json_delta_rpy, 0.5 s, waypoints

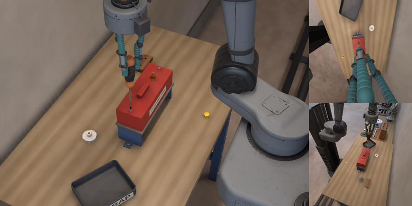R 469 -8 315, 1 0 -100, 81 58 1, 31. Base. Camera 70 694 1059, 28 -61 -74, -91 -42 0

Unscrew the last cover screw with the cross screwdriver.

{"arm": {"position": {"x": 1.0, "y": -0.7, "z": 2.6}, "rotation": {"roll": 0.1, "pitch": 0.3, "yaw": -31.7}, "grip": 0.15}, "base": {"forward": 0.0, "left": -0.6, "turn_left": 0.0}}
